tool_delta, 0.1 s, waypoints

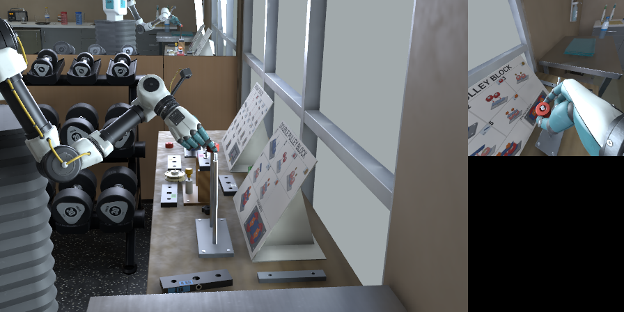R -51 413 1411, 65 74 20, 29 0 -96, 17, tips 15 24 124, 15 66 125, 6 45 63, -10 43 56, -22 42 51. Base. Camera 661, 1 30 95, 100 -2 0

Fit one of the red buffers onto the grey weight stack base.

R480500522500500500486t500517496i503483495m500499500r500500500l501500500 B500500500
